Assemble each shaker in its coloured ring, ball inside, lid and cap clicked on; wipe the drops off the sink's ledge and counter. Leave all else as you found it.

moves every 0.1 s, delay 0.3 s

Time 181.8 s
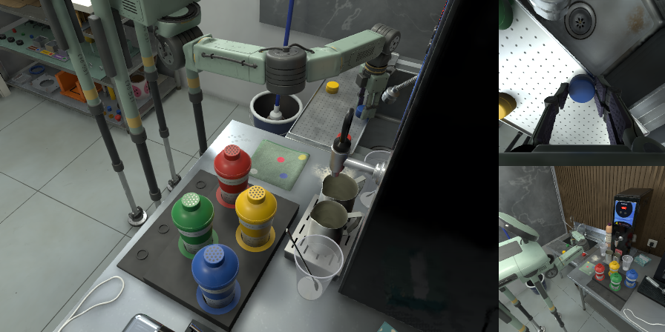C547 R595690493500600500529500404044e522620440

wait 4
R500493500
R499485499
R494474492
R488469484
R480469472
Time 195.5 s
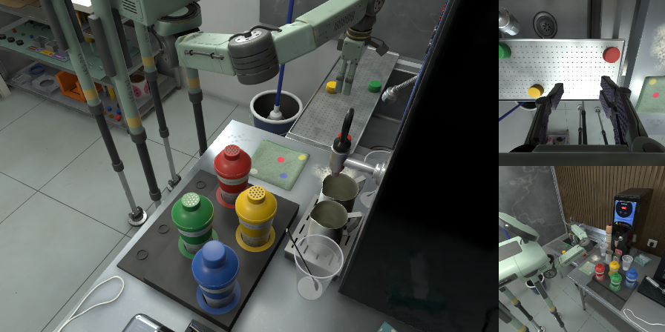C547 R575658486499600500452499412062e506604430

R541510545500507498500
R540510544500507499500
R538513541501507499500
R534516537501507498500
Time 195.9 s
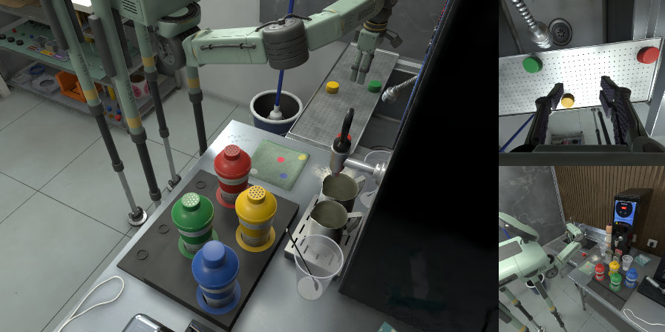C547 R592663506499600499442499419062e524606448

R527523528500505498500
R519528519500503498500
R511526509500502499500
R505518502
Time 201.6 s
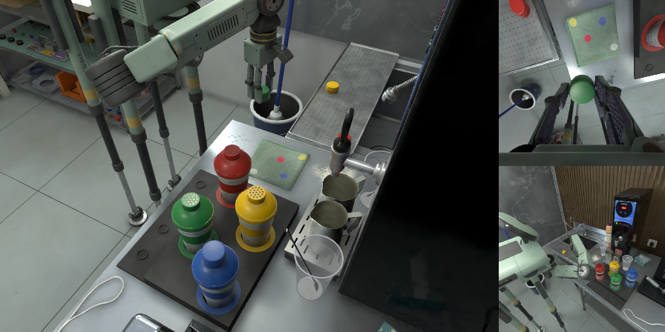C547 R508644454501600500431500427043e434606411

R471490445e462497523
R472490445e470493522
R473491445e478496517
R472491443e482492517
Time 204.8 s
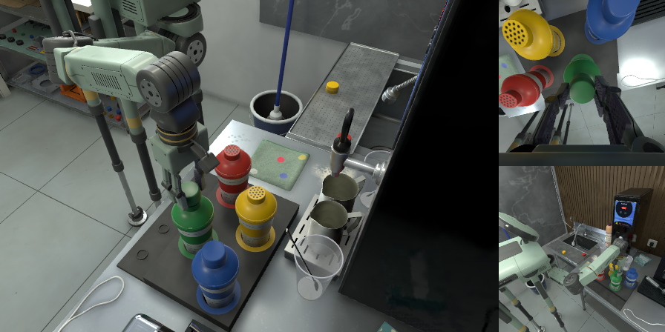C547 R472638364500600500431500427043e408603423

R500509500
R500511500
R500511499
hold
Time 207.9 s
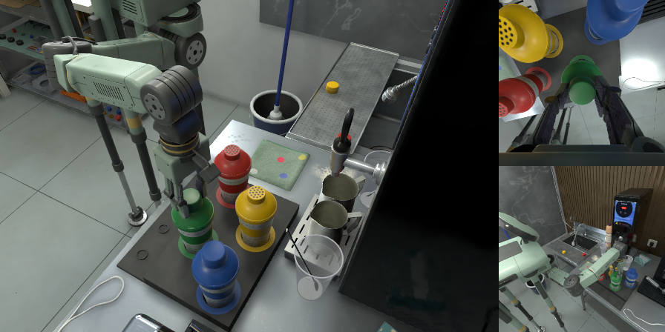C547 R472643364500600500431500427046e407605423

hold
hold
hold
hold
hold
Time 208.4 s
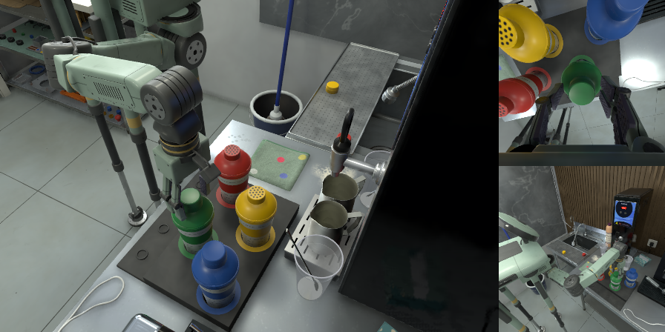C547 R472643364500600500431500427062e407605423

hold
R500493500
R501484502
R504474507
R508470513
R515475523
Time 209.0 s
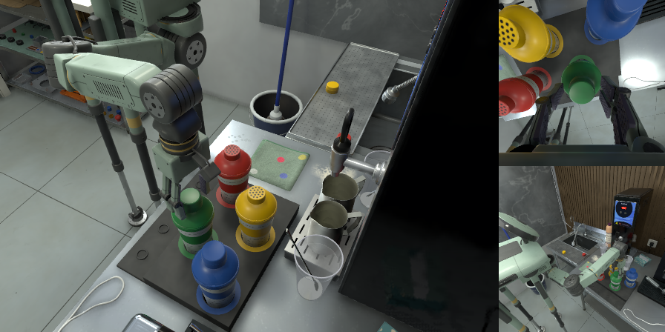C547 R472641364500600500431500427062e407605423

R521484532e501495502
R526494541e498500501
R529502546
R531505549
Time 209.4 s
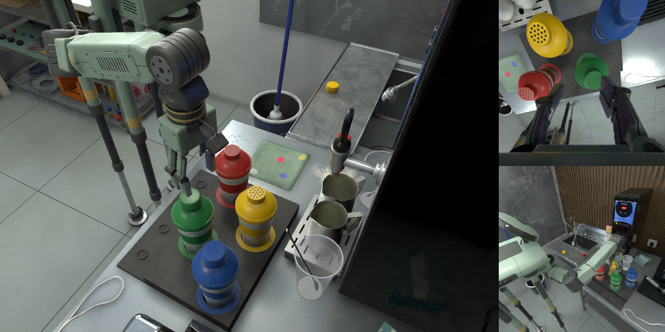C547 R477631371500600500431500427062e409599424

R531505548e505500497
R532506550e509501494
R532506550
R533506550e517498492
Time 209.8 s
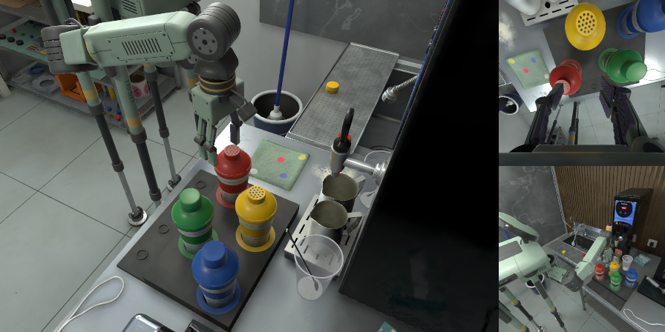C547 R488631391500600499431499427062e409598425

R532505549e521501489
R532506550e525502487
R531507549e527496490
R532509549
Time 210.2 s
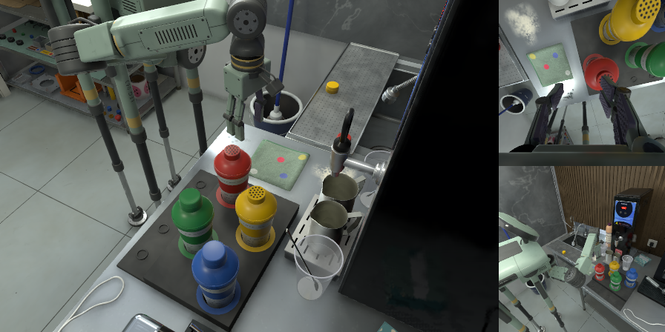C547 R502633412500600499431499427062e414597423

R531510548
R531511549e540500488
R531512548e545507486
R531514546e550512486
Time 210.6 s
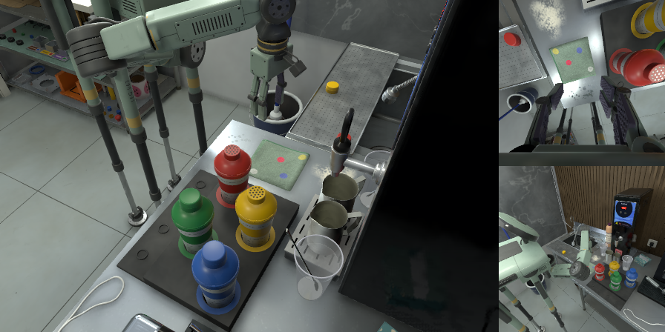C547 R514636432500600499431499427062e426595419

R531515548e553509491
R531516547e556512493
R530518547e556508499
R530520548e555504505
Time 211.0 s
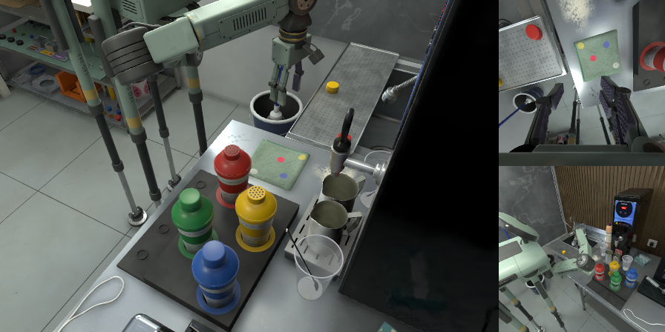C547 R527642452499600499431499427062e444595414

R529520546e556511507
R530521546e557513510
R530522545e553506516
R530522546e552504521
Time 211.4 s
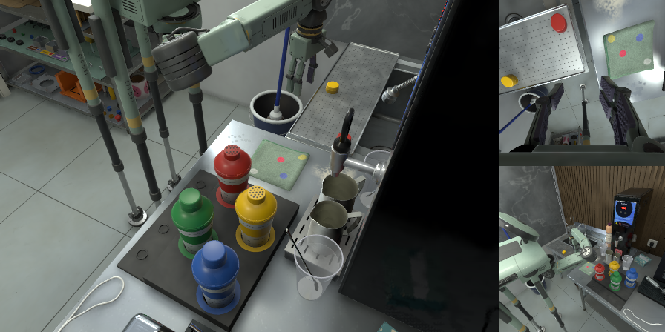C547 R539649472499600499431499427062e468598414

R529521546e554517521
R529521545e552520524
R530522545e548515529
R531522546
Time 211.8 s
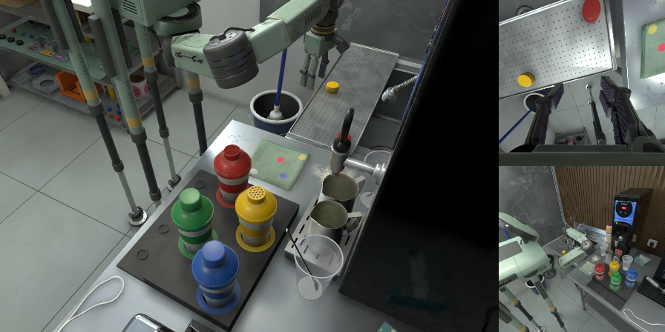C547 R552658491499600499431499427062e492601421

R531522546
R530522545
R528522543
R521522532
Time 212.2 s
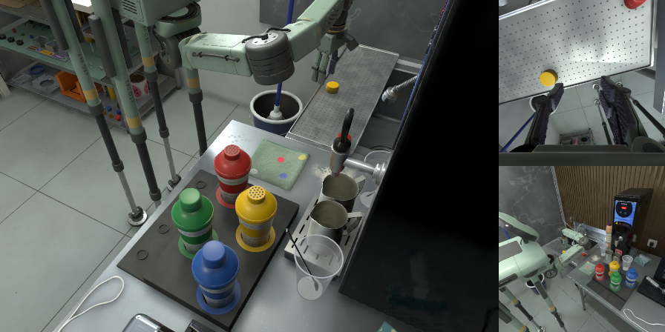C547 R564667511499600499431499427062e512608433

R513521518
R507514506
hold
hold
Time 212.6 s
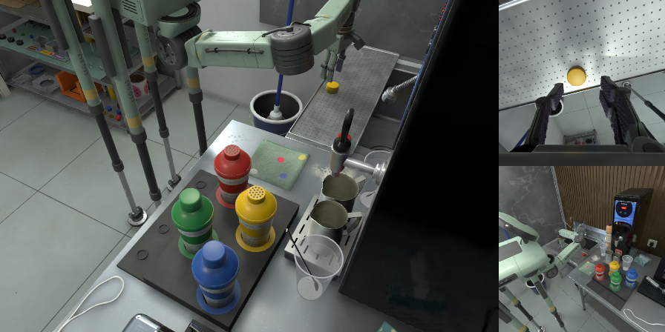C547 R573677527499600499431499427062e526612449

hold
hold
R503509499
R505518499
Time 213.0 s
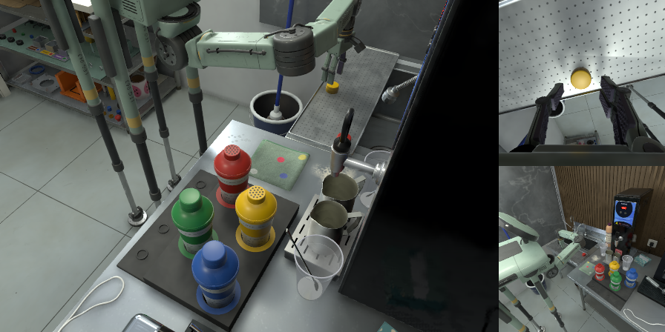C547 R574679527500600500431500427062e528614450

R504523500
R501521500
R500515500
R500510500
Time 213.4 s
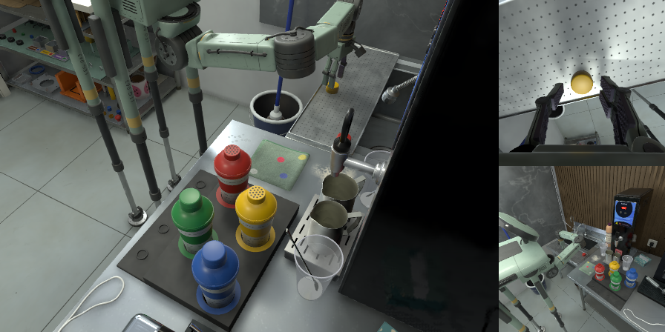C547 R576684527500600500431500427062e528615450

hold
R500501500
R500500500500500500460
R500500500500500500460
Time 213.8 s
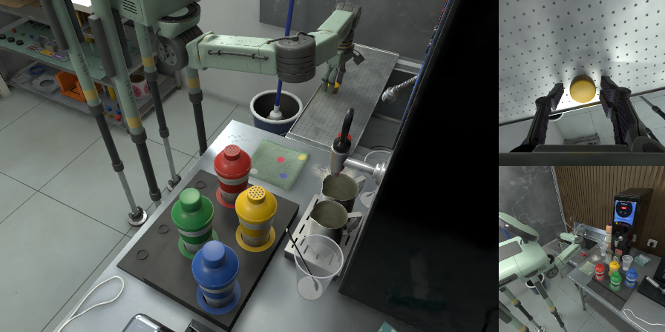C547 R576690527500600500431500427062e529619451

R500500500500500500460
R500500500500500500460
R500500500500500500460
R500500500500500500460
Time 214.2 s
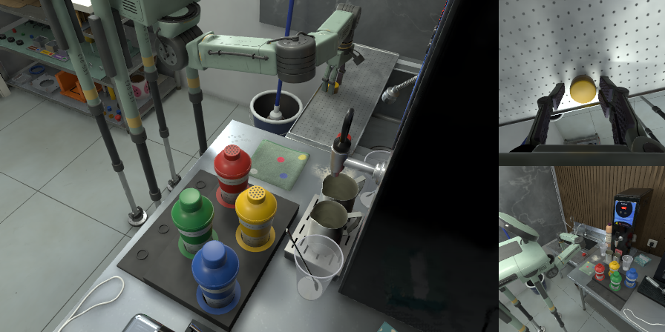C547 R576690527500600500431500427055e529619451

R500500500500500500490
R500500500500500500490
R500500500500500500490
hold
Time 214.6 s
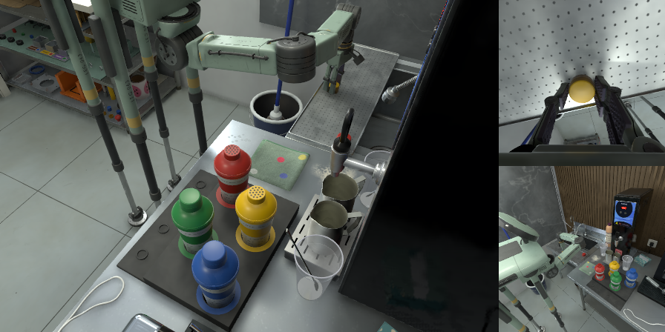C547 R576690527500600500431500427043e529619451

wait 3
R499493499
R498484498
R495473491
R491466481e485485483
R484467469e477486473
R479470460e470488466
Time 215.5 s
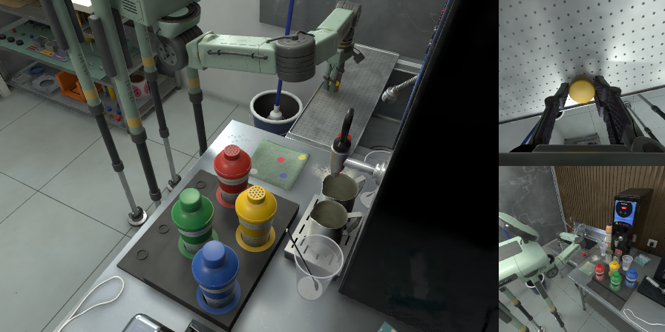C547 R575687527500600500431500427043e528617450

R476474454e464487464
R475475452e460488464
R475475453e459491467
R475475453
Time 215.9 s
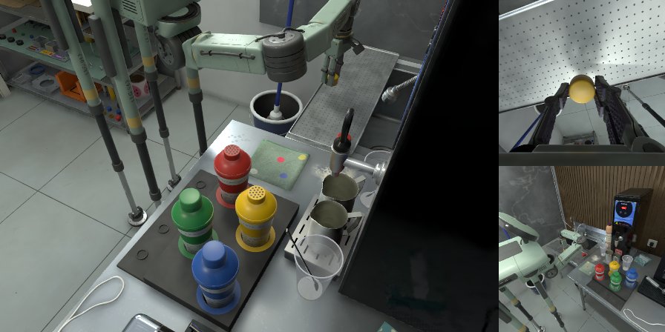C547 R570674515501600500431501427043e519611440

R476476453
R476475452
R475475452
R475476452
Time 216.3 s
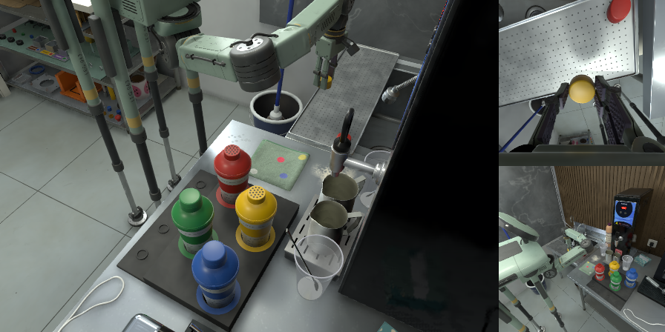C547 R559663496501600500431501427043e502607425

R475477452e455502483
R475479452e457504486
R475481452e457505488
R475482451e454495494
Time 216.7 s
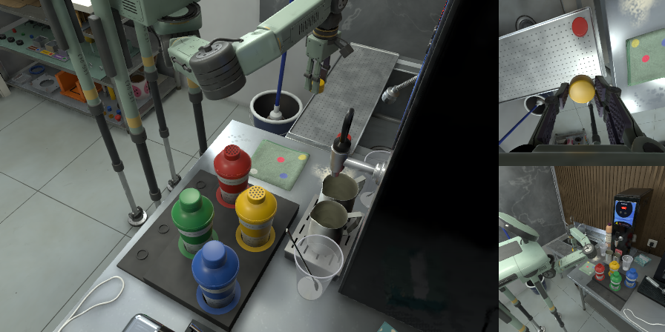C547 R549653476501600500431501427043e482605416

R475483450e451489498
R475484451
R474486451
R474488450e459494505
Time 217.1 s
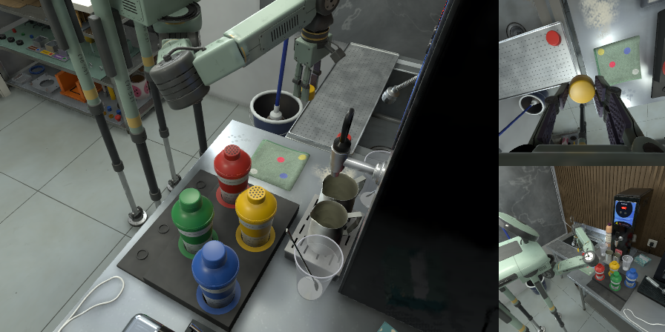C547 R539644455501600500431501427043e463606410

R474489449e461492507
R473489448e465496507
R474492450e468493509
R473493448e471494509
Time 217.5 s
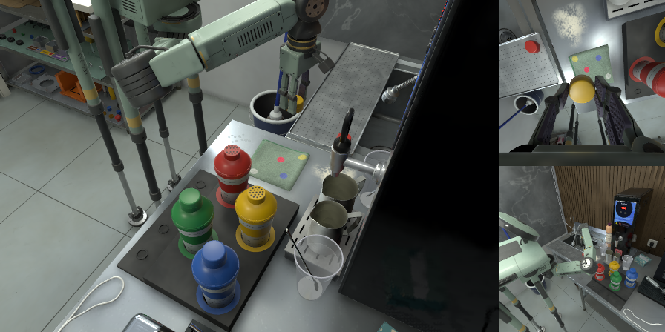C547 R528638435500600500432501427043e445604411

R473493448e477499506
R474494449e483503504
R474494448e485493508
R474493449e488491508
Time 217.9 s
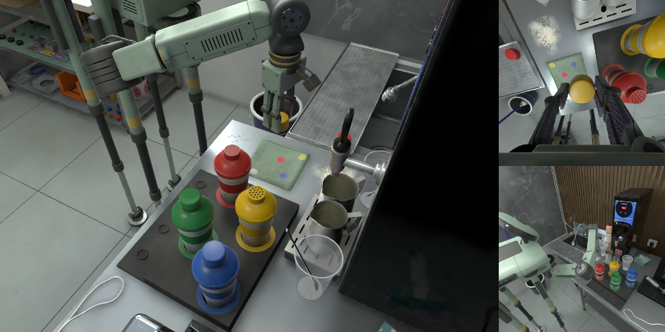C547 R517634413500600500431500427043e431602414

R475494452e493496504
R477497455
R482502465
R489507477
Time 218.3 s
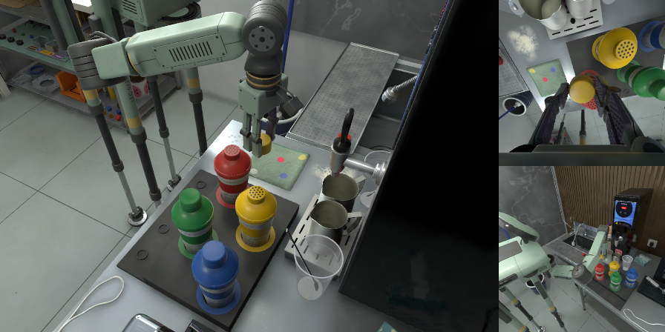C547 R506631391500600501432501427043e425600416

R495509488
R499507495
R500504499
hold
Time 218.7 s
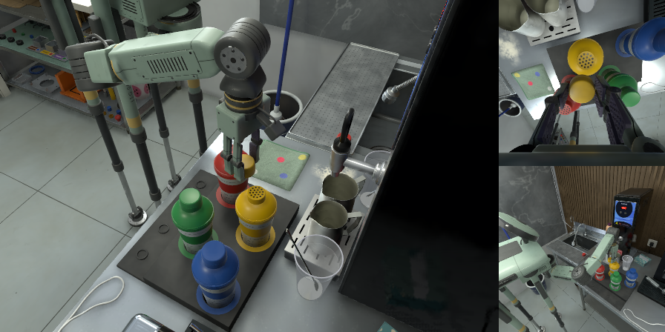C547 R498632376500600500431500427043e423602416

hold
hold
hold
hold
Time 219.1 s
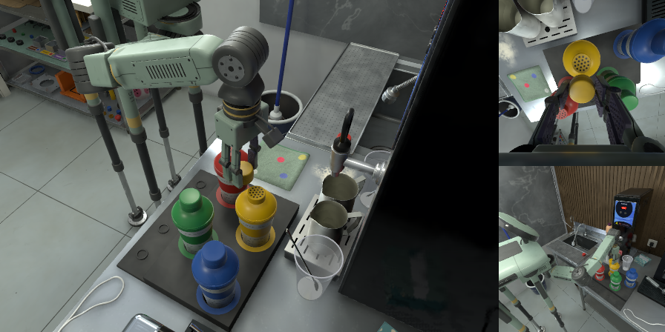C547 R498634375500600500431500427043e423603416

hold
R502501498
R505502496
R510503491
R514504488
R514506487
R512509489
R507511493
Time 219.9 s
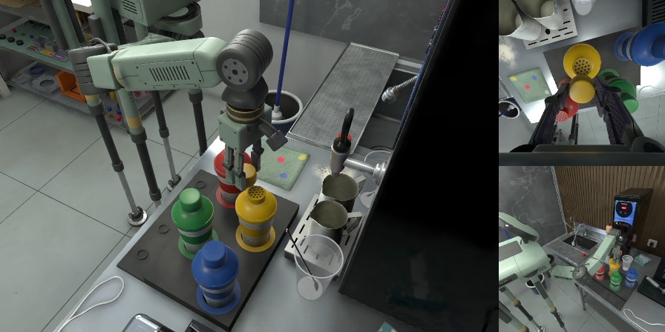C547 R500634373500600500431500427043e425603415

R502512498
R500512500
R500512500
R500511500
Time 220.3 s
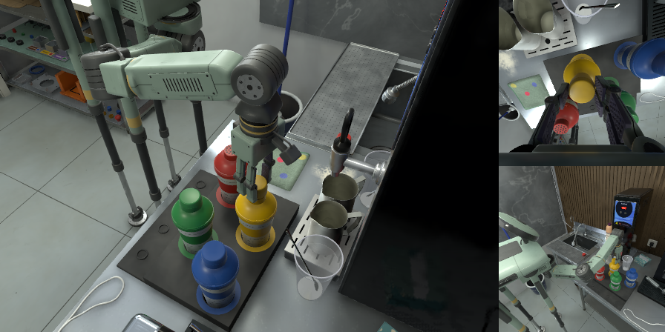C547 R505638369500600500431500427043e431605413

R500510500
R500510500
R500511499
hold
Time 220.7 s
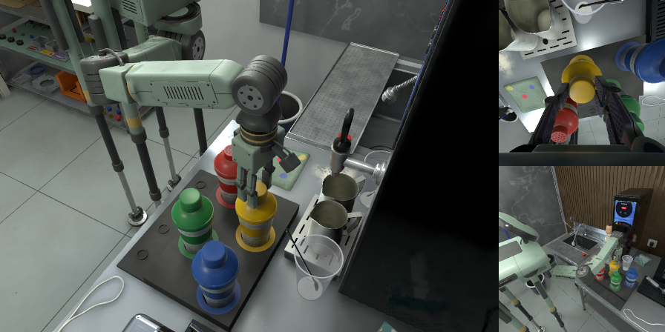C547 R505642369500600500431500427043e430607412

R501509500
hold
hold
hold
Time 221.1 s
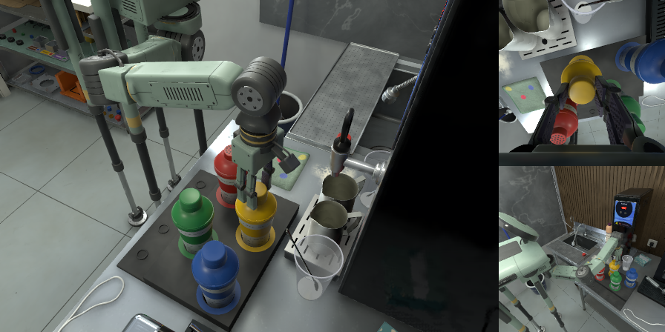C547 R505643369500600499432499427044e429607412

hold
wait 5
R500507500
R500504500
R500501500
